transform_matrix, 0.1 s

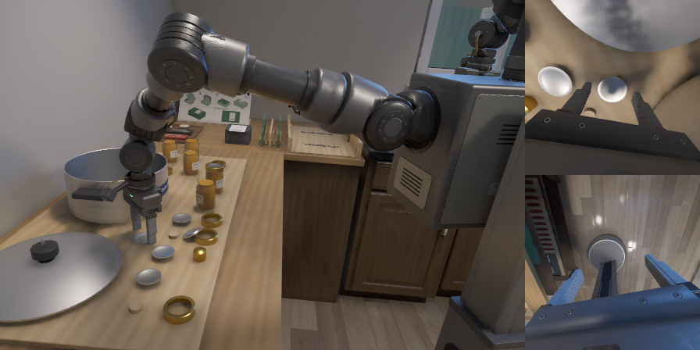R 353 -160 336, 0 0 -100, 0 -100 0, 110. L 240 738 32, 0 0 -100, 84 55 0, 72. Base. Camera -547 598 508, 91 -17 -37, -16 -99 7
right matrix: 1.000 0.000 0.001 0.353 0.000 -1.000 0.001 -0.160 0.001 -0.001 -1.000 0.336; gripper: 0.110
left matrix: -0.549 0.836 0.000 0.240 0.836 0.549 -0.003 0.738 -0.002 -0.002 -1.000 0.032; gripper: 0.072
base: 0.000 0.000 0.000

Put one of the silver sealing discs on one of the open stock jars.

right matrix: 1.000 0.000 0.001 0.353 0.000 -1.000 0.002 -0.160 0.001 -0.002 -1.000 0.336
left matrix: -0.542 0.840 0.000 0.240 0.840 0.542 0.000 0.738 0.000 0.000 -1.000 0.025; gripper: 0.040
